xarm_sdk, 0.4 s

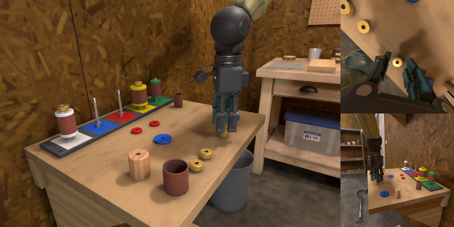R 600 -336 924, 1 0 -100, 18 -98 0, 41. Base. Camera 631 208 1165, 19 -91 -37, -98 -19 -4
arm.set_servo_cartesian([600.4, -336.1, 924.2, 179.8, -0.4, 10.2])
arm.set_gripper_position(313)
base.move(0.0, 0.0, 0.0)

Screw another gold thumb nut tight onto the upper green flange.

arm.set_servo_cartesian([601.6, -336.3, 915.4, 179.8, -0.4, 10.2])
base.move(-0.1, 0.0, 0.0)
